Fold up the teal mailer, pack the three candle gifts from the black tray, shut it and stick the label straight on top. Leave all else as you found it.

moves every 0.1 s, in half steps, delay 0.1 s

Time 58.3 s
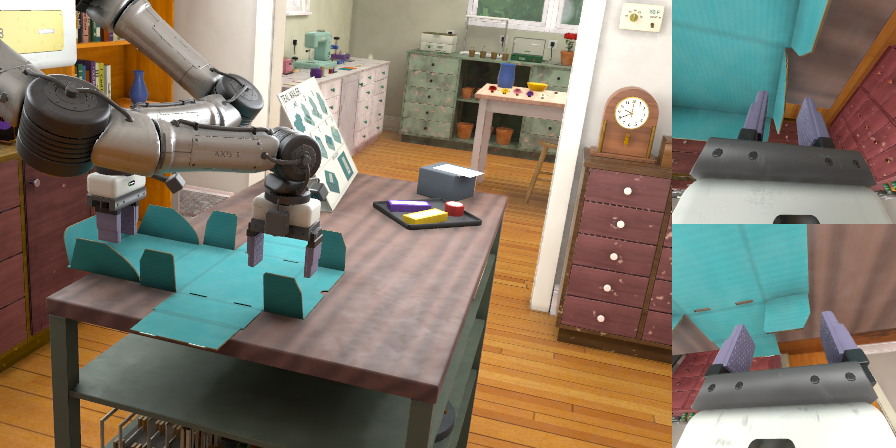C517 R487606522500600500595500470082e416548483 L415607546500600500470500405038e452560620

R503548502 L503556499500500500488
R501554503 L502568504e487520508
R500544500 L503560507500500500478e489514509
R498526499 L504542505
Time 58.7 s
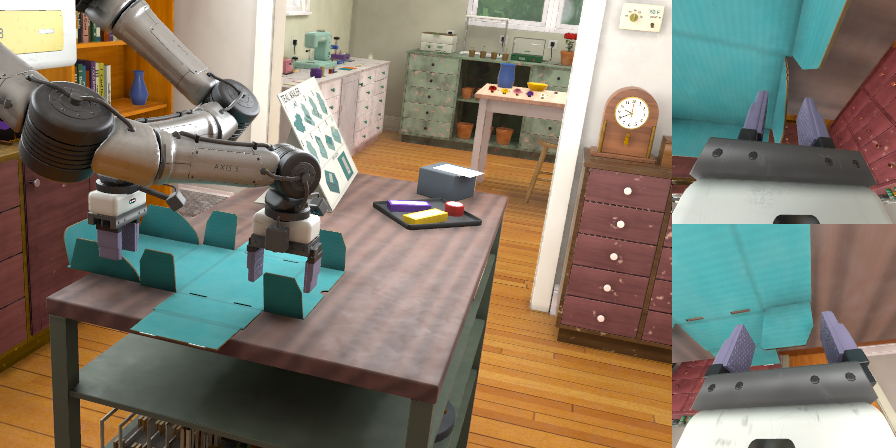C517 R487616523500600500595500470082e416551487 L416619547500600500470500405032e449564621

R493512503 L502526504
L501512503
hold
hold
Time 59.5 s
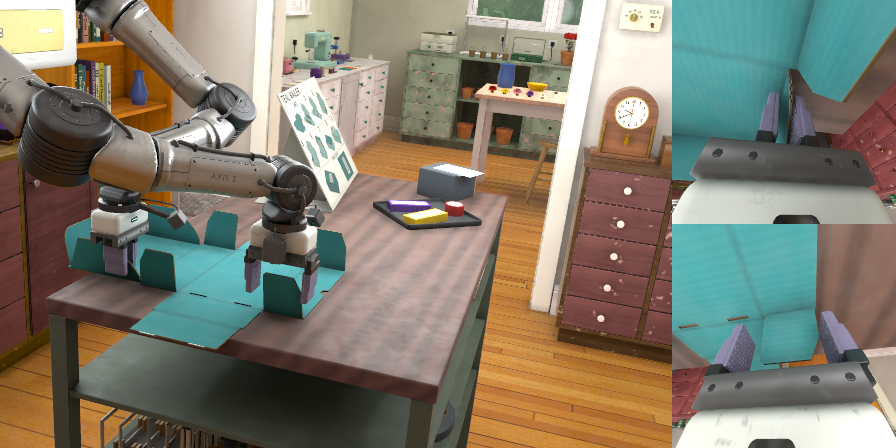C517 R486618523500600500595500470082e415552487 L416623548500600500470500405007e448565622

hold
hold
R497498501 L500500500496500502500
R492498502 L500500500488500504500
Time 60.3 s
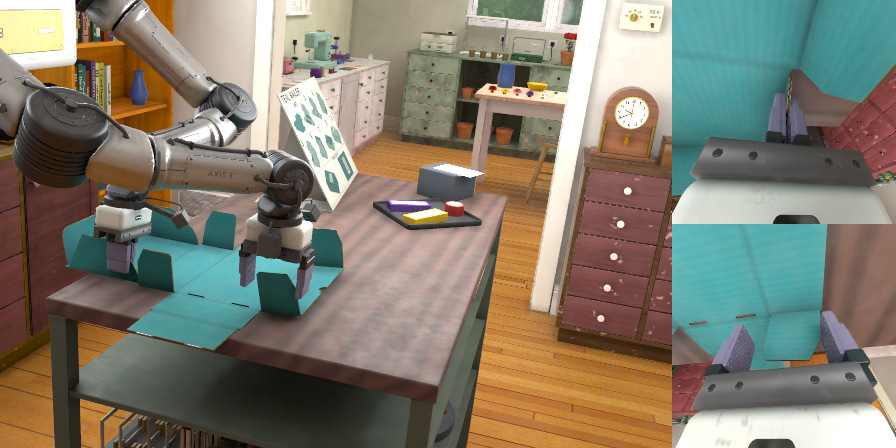C517 R482613524496600502595505470083e415552484 L416623548492597478470477407002e447566633

R465472513506498516500 L505502503464498510500
R458474515507500519500 L505502503463498511500e490502565
R454478515505500521500 L508502503464498510500
R451484515507500522500e496498488 L508502503467498509500
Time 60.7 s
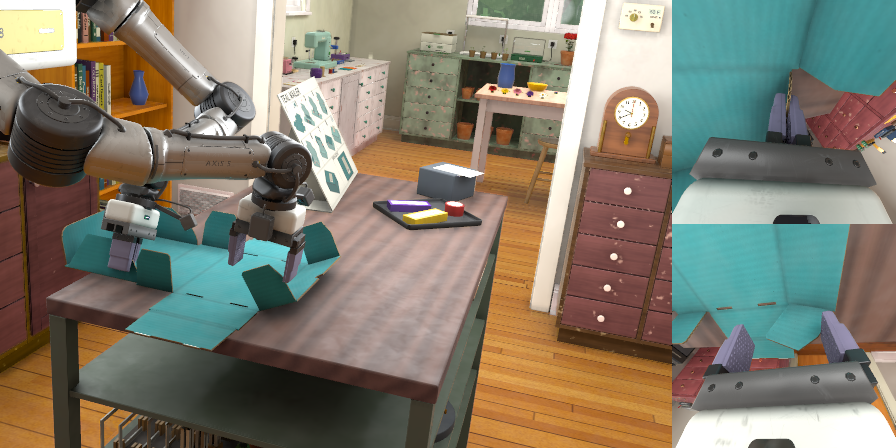C517 R476607526486599505594514470083e414551481 L416623549485589457473454416002e445567647

R450492517507500522487 L508502503470496509500
R451502515506500523500 L507502500470496509500
R454510515506500523500 L506502502474496507500
R454518515509500523500 L509502501481498504500
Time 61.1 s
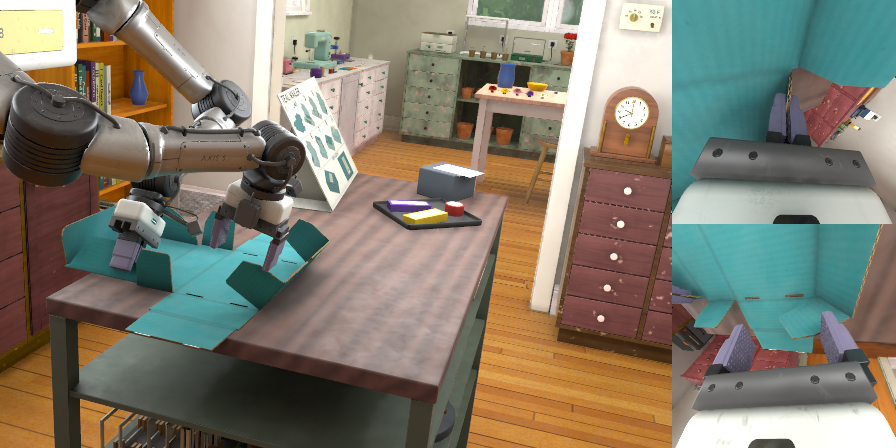C517 R468604529475596507592526471082e413551479 L416624550479577439477436427002e441568655

R455526513508500520500 L507500500489498502500
R459532511508500517500 L507500500
R468532508
R481530504504500512500
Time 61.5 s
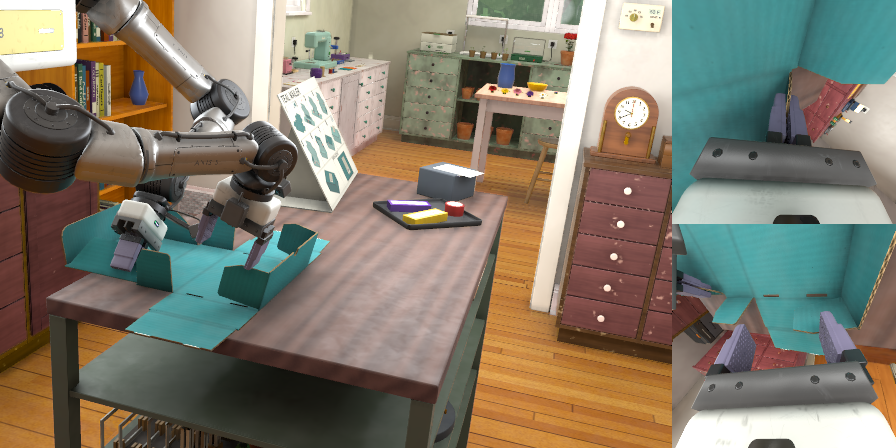C517 R462606531468594510590534472068e411553478 L416624550478573435478432430002e441568657

hold
R496518499
hold
hold
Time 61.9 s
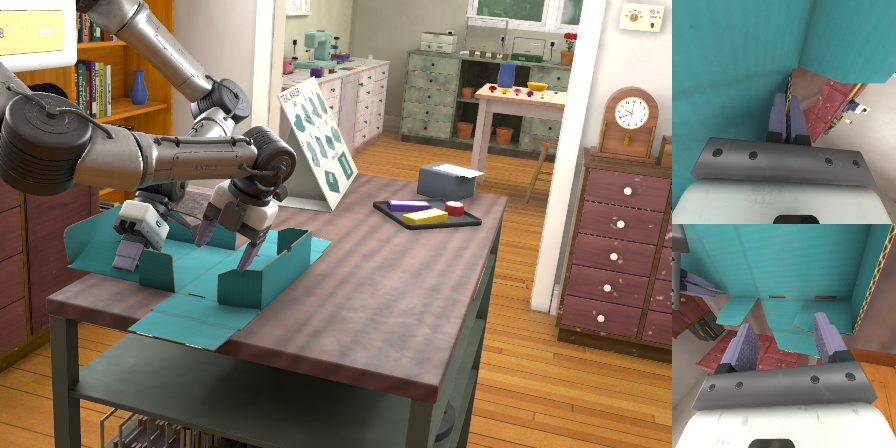C517 R461606531466593511589536472069e411554479 L417624550479573435477432430002e441568657

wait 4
L498500503
hold
hold
L497486501504498512500
L498470499508500524500
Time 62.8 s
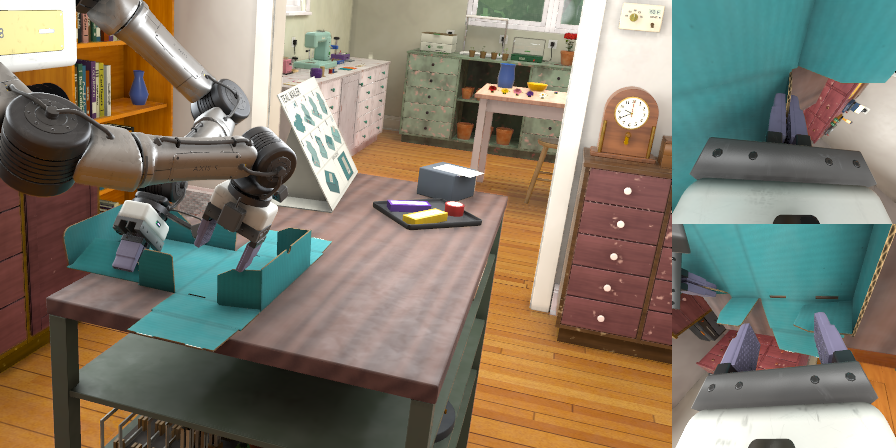C517 R461606531466593511589536472068e411554479 L417623550478573435478432430002e442567657

L502458497510500531500
L508452496510500531500e544452481
L514448493508500527500
R490520501 L523450491504500519500
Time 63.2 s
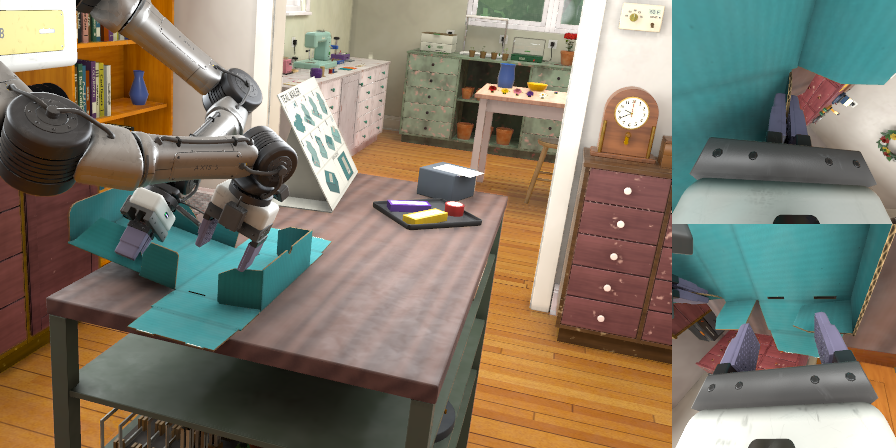C517 R462605531466594510589535472069e411553479 L418614549462572442493435425002e451557653

L529458489498500503500
L536464486493498488500
L541472486490498476500
L543482486487498469500
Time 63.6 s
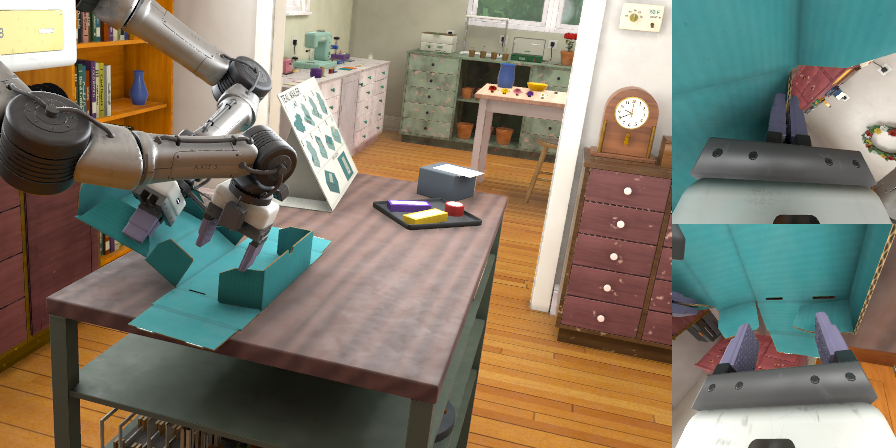C517 R462606531467594510590534472070e411553479 L423606547460571442494435424003e454553652

L543490486486500467500
L541494486486500467500
L538496487487498472500
L531498490492498480500
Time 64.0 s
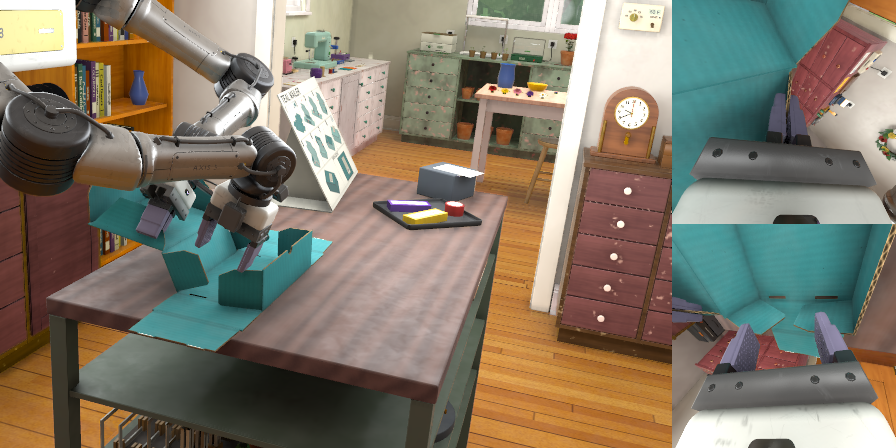C517 R462606531467594510589535472069e411553479 L429605545472573438483433428002e454553653

L523498491495500487500
L516500494495500489500
L512500496
hold
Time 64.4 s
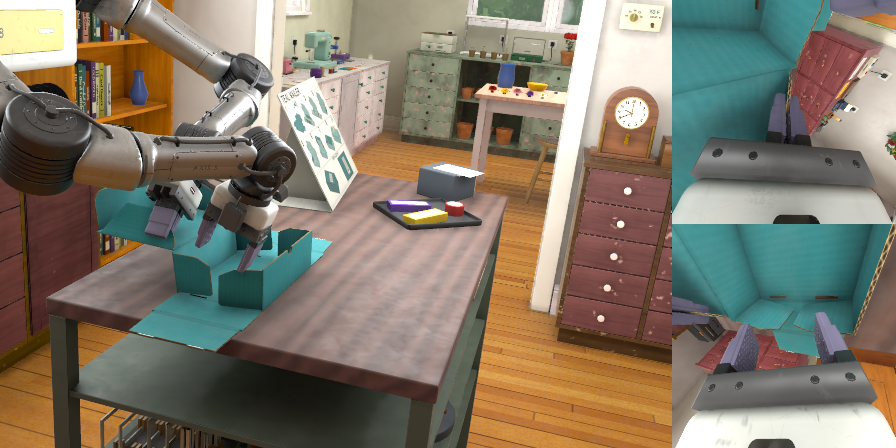C517 R462606531467594510589535472069e411553479 L432605544477573436478432430002e454553653

hold
L507500497
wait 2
R491520499499500494500 L509500497
R491522496496500485500 L513500495e506492494
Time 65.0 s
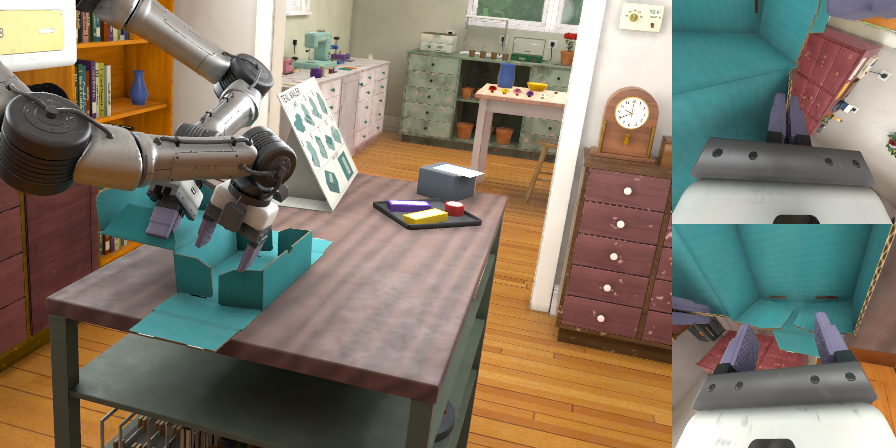C517 R462606531467594510590534472069e411553478 L433605544477573436478432430002e454553653

R489524495493502481500 L516500494
R490524493493502481500 L516500494
R489524495493500478500
R491526496493500478500
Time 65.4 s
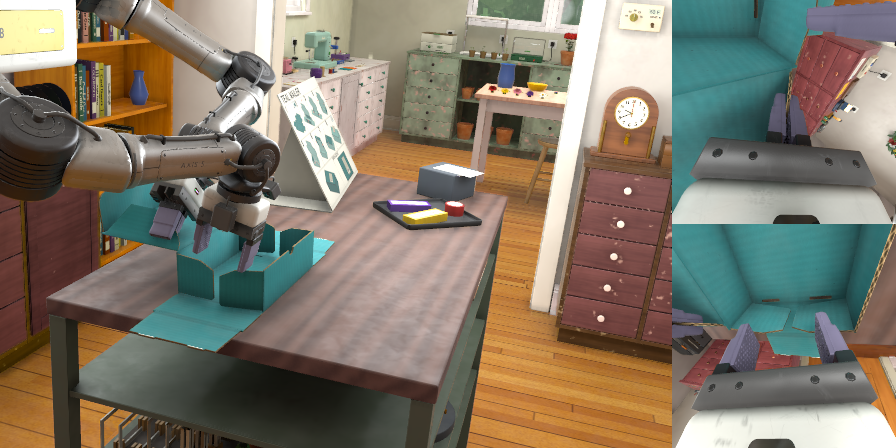C517 R462608530485599505594516470071e407555473 L434605544477573436478432430002e455551652

R493526496492502480500 L508500498
R493524496492502483500
R492522497497500491500
hold
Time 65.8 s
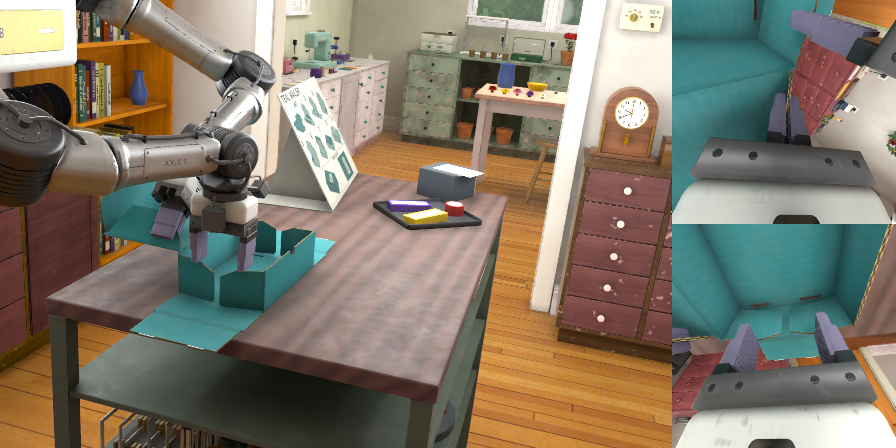C517 R462609529502600500595498469070e404556471 L435605543477573436478432430002e455551652

hold
R489522502499500502500 L498498499509498494538
L498496496522498488500
L496492492536500486500
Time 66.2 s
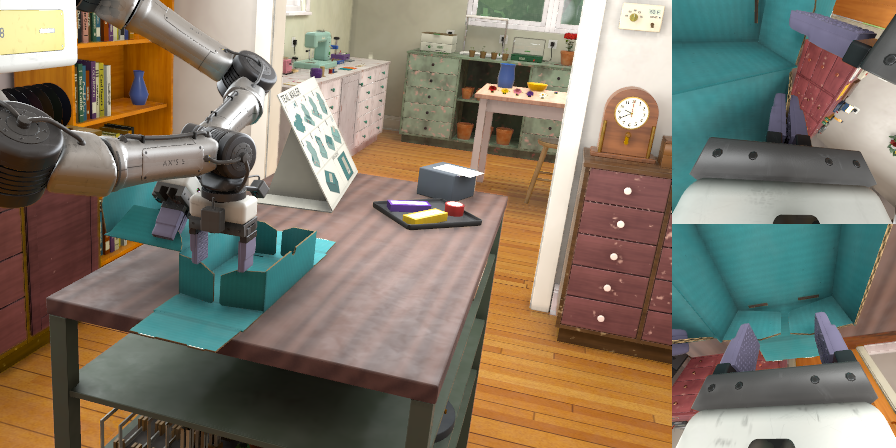C517 R462609530501600500595499470070e405555471 L435605543479577440476436427002e456550649

L497488491547500481500
L496478495558500479500e533452397
L496458495561498478500e532436384
L503412492548500482500e530418402
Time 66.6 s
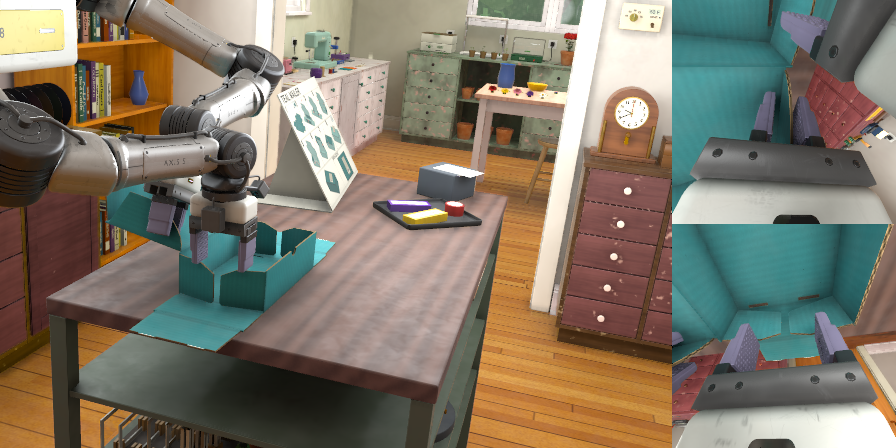C517 R462609530501600500595499470070e405555471 L435601541490596472470470409033e463541629

L508370491532502488481e527406431
L519350501524506492500e525394456
L532360514520516492500
L562406551513542495500
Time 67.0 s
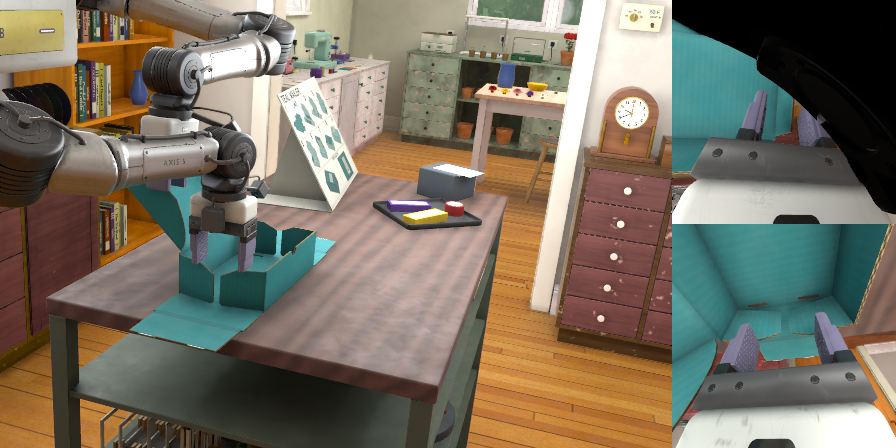C517 R462609529501600500595499470070e405556471 L440570541500600497464497407040e468520619

L591454590506566499500
L607482613502578501500
L609488614500580500500
L608492612500582500500
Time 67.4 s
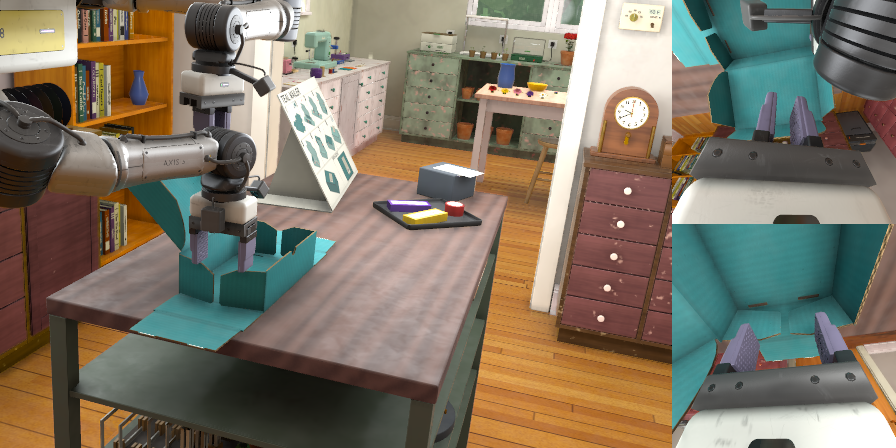C517 R462609530501600500595499470070e405556471 L461563562500600500422500438018e469513643

L605496612500584500500e477482612
L588512613500590500500e472488602
L568534611500596500500e470500588
L547554606500600500500
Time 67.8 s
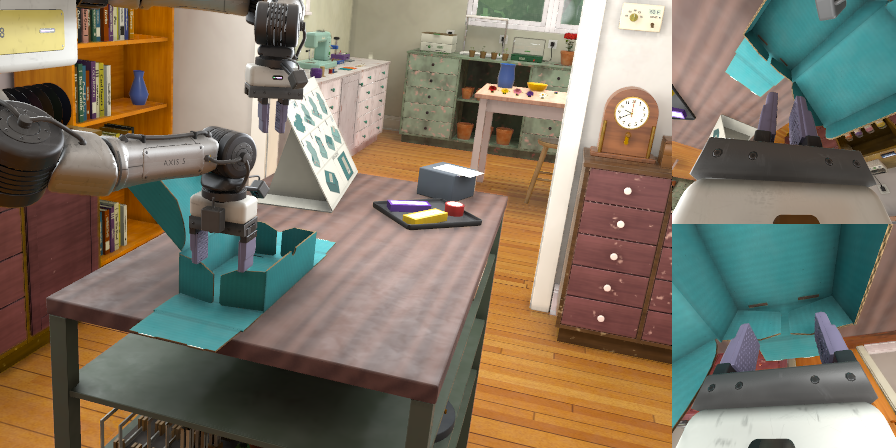C517 R462609530501600500595499470070e405556471 L481565586500600499400500498018e463511666

L536562604500600500500
L530566602501600498500
L529568599501602498500
L527580593500602500500e470516545
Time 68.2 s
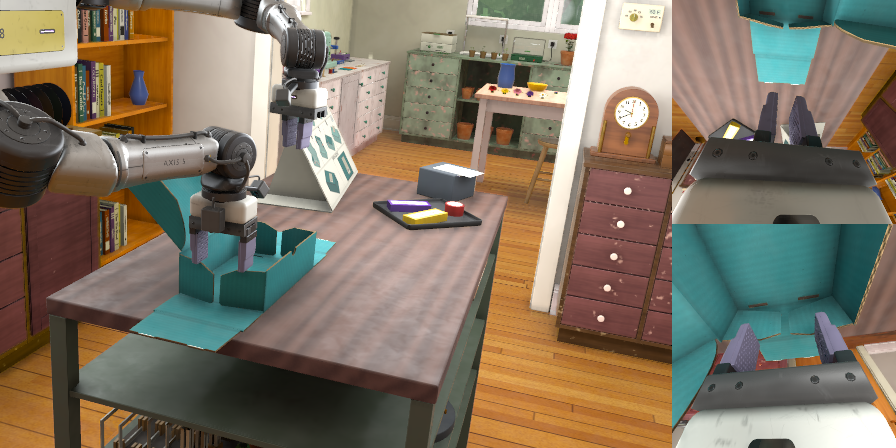C517 R462609530501600500595499470070e405556471 L488579607500600500425500566018e455515680

L525596582500600500500e477520530
L519622568500600500500e487532513
L514638555501598498500
L510636546501590498500
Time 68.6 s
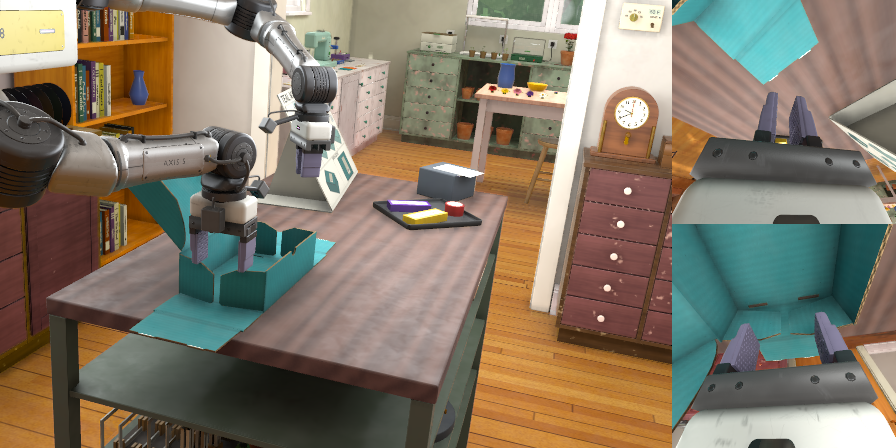C517 R462609530501600500595499470070e405556471 L493603622500600500487500599018e452522683

L509618537500578500500
L504584527500556500500
L500546514498532499500
L498520506498514499500
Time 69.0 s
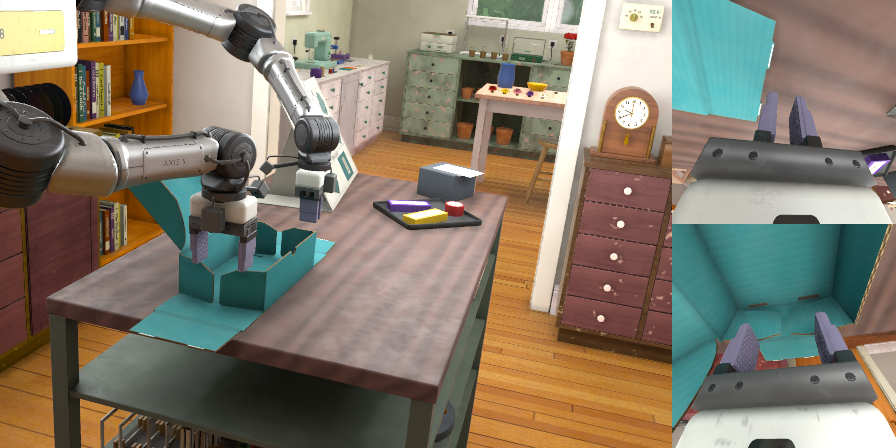C517 R462609529501600500595499470070e405556471 L495621628500600500528500596018e451529681

L498508503500506500500
hold
L494502501
hold
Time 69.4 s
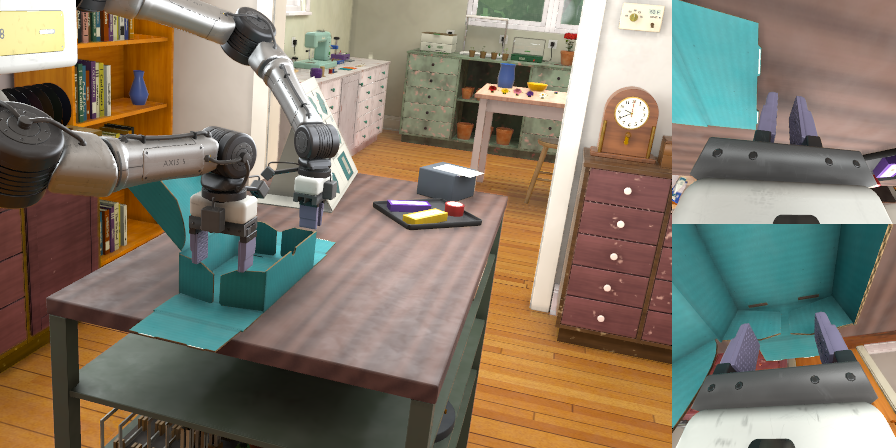C517 R462609530501600500595499470070e405556471 L495622629500600500532500595018e452530680

hold
L496502502
hold
L494502501
L493504503
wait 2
